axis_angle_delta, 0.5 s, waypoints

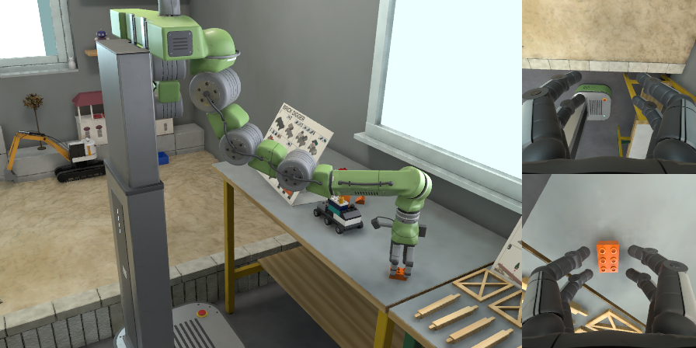R 448 -602 36, 0 0 -100, 68 74 0, 50, tips 18 -32 147, 18 33 146, -18 33 147, -18 -32 147. L 169 710 205, 0 0 -100, 100 2 0, 72, tips 18 44 147, 18 -44 146, -18 -43 147, -18 43 147. Base. Camera -450 -1380 798, 46 79 -40, 87 -49 2

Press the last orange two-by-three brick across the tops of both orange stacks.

right position: -0.1 -0.1 -1.6; rotation: -0.26 -0.96 0.10 0.1; gripper: 1.2; thumb: 0.0 2.7 -0.6; index: 0.0 -3.3 -0.9; middle: 0.0 -3.3 -1.0; ring: 0.0 3.4 -1.0
left position: 0.0 0.0 0.0; gripper: 7.2; thumb: 0.0 0.0 0.0; index: 0.0 0.0 0.0; middle: 0.0 0.0 0.0; ring: 0.0 0.0 0.0
base: 0.0 0.0 0.0
